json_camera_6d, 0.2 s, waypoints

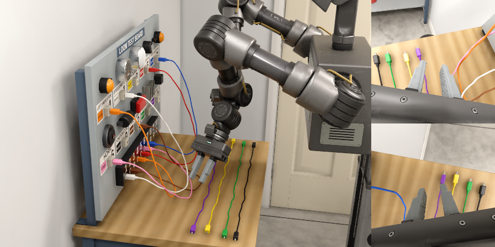R 138 -37 2024, -14 65 75, 97 -5 22, 27. L 36 160 1568, -43 88 -19, -77 -25 58, 27. Base. Camera 890, 0 -92 -39
{"right": {"position": [0.138, -0.037, 2.024], "rotation": [-0.179, -0.759, 0.626, 0.974, -0.048, 0.220], "gripper": 0.027}, "left": {"position": [0.036, 0.160, 1.568], "rotation": [-0.467, -0.393, -0.792, -0.774, -0.251, 0.581], "gripper": 0.027}, "base": [0.000, 0.000, 0.000]}

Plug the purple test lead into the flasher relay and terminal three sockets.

{"right": {"position": [0.142, 0.013, 2.042], "rotation": [0.043, -0.837, 0.545, 0.999, 0.031, -0.031], "gripper": 0.027}, "left": {"position": [0.032, 0.213, 1.552], "rotation": [-0.283, -0.352, -0.892, -0.923, -0.152, 0.352], "gripper": 0.027}, "base": [0.000, 0.000, 0.000]}
